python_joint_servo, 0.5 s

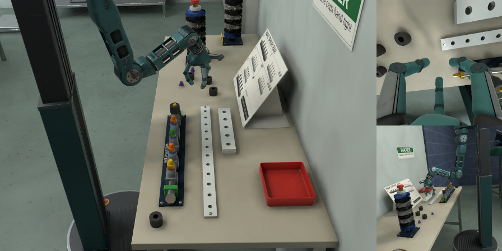R joints -18 5 110 13 -78 160, 435 140 125, 0 -1 -100, -78 -63 1, 48, tips 0 -32 152, 28 16 152, -28 16 152. Torso joints 779. Base. Camera 138 -1230 895, 14 80 -58, 98 -20 -3
arm.servo_j([-0.314, 0.085, 1.926, 0.233, -1.358, 2.801])
arm.gripper.move(0.048)
arm.move_thumb(0.000, -0.032, 0.152)
arm.move_index(0.028, 0.016, 0.152)
arm.move_middle(-0.028, 0.016, 0.152)
torso.move(0.779)
base.move(0.000, 0.000, 0.000)

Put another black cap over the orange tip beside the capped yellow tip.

arm.servo_j([-0.441, 0.365, 1.370, 0.171, -1.054, 2.878])
